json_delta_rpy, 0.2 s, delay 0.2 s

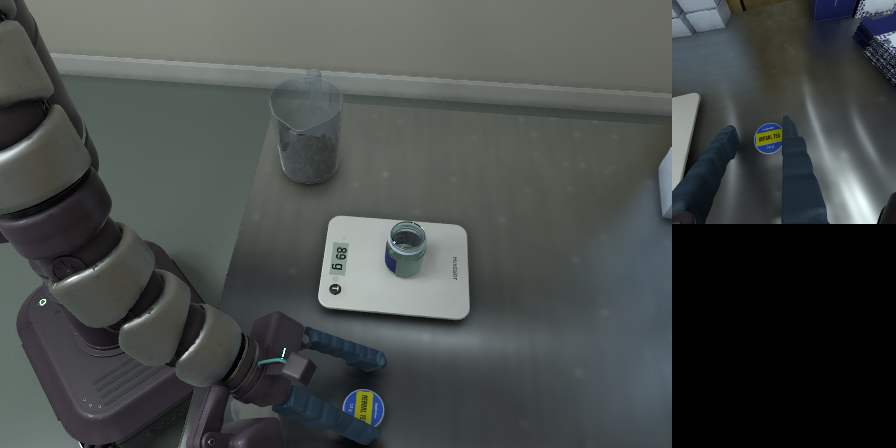R 740 199 782, 56 48 -67, 66 -76 0, 77. Camera 905 34 1503, -48 37 -79, 62 79 -1

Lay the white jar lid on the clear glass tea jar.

{"arm": {"position": {"x": 0.2, "y": -0.4, "z": 0.0}, "grip": 0.35}}
